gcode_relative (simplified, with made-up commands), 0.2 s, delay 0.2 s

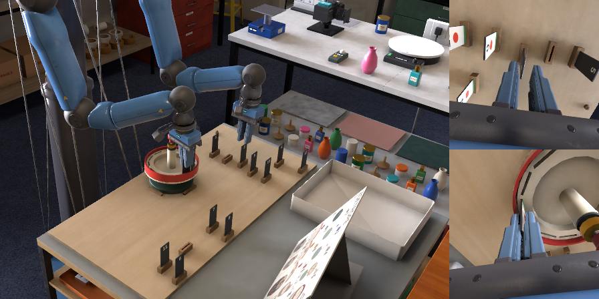R 437 -11 129, 1 10 -99, -99 16 0, 6. L 485 229 122, 0 -10 -100, -100 -1 0, 18. Base. Camera 1314 -1081 1066, -48 69 -54, 80 60 6

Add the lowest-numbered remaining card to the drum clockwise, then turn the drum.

T1 G91 G1 X-2.1 Y12.9 Z0.3 A-0.2 B0.2 C10.8 S0.0
